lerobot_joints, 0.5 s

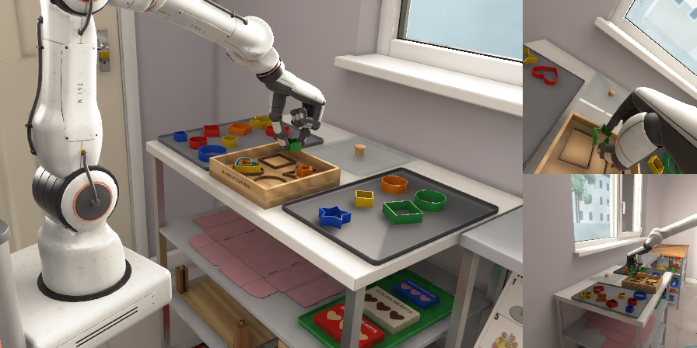R joints 6 -1 116 -27 33 22, 623 -73 940, 5 1 -100, 93 -38 4, 13, tips 21 41 176, 22 90 178, 9 62 96, -14 59 86, -30 57 78. Torso joints 384. Base. Camera -435 -804 1391, 72 57 -39, 63 -78 3
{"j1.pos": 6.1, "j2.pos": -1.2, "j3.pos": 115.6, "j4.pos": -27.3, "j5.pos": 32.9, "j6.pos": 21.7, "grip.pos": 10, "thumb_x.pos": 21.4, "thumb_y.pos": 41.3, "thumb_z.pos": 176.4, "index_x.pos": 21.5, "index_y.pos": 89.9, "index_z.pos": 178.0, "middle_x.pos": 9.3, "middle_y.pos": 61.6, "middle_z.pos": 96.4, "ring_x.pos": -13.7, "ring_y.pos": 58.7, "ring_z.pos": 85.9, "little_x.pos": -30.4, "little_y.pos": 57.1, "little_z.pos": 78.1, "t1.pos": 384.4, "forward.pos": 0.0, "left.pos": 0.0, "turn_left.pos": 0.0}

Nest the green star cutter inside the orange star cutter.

{"j1.pos": 12.5, "j2.pos": -4.2, "j3.pos": 119.9, "j4.pos": -33.3, "j5.pos": 34.1, "j6.pos": 28.8, "grip.pos": 0, "thumb_x.pos": 21.4, "thumb_y.pos": 47.8, "thumb_z.pos": 175.4, "index_x.pos": 22.5, "index_y.pos": 83.4, "index_z.pos": 177.0, "middle_x.pos": 9.5, "middle_y.pos": 62.6, "middle_z.pos": 93.2, "ring_x.pos": -14.4, "ring_y.pos": 59.9, "ring_z.pos": 82.5, "little_x.pos": -30.0, "little_y.pos": 58.0, "little_z.pos": 75.5, "t1.pos": 384.4, "forward.pos": -0.1, "left.pos": 0.1, "turn_left.pos": 0.0}
